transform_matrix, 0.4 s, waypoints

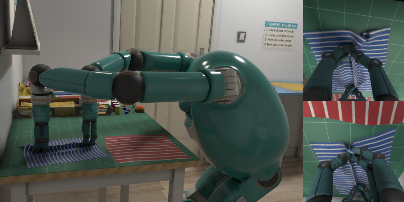R 521 186 16, 3 2 -100, -33 94 1, 0, tips 0 -12 142, 12 3 142, -12 -2 145. L 665 239 17, 3 1 -100, 33 -94 0, 0, tips 0 1 144, 12 -9 147, -12 -15 144. Base. Camera 393 1240 412, -8 -97 -22, -100 7 6
right matrix: -0.943 -0.332 0.026 0.521 -0.332 0.943 0.015 0.186 -0.029 0.006 -1.000 0.016; gripper: 0.000; thumb: 0.000 -0.012 0.142; index: 0.012 0.003 0.142; middle: -0.012 -0.002 0.145
left matrix: 0.944 0.328 0.027 0.665 0.328 -0.945 0.013 0.239 0.030 -0.004 -1.000 0.017; gripper: 0.000; thumb: 0.000 0.001 0.144; index: 0.012 -0.009 0.147; middle: -0.012 -0.015 0.144
base: 0.000 0.000 0.000

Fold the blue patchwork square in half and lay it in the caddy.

right matrix: -0.943 -0.332 0.024 0.521 -0.332 0.943 0.015 0.186 -0.027 0.006 -1.000 0.020; thumb: 0.000 0.004 0.134; index: 0.012 -0.002 0.140; middle: -0.012 -0.018 0.136
left matrix: 0.944 0.328 0.026 0.666 0.328 -0.945 0.012 0.240 0.028 -0.003 -1.000 0.022; thumb: 0.000 -0.020 0.131; index: 0.012 0.013 0.137; middle: -0.012 -0.006 0.140
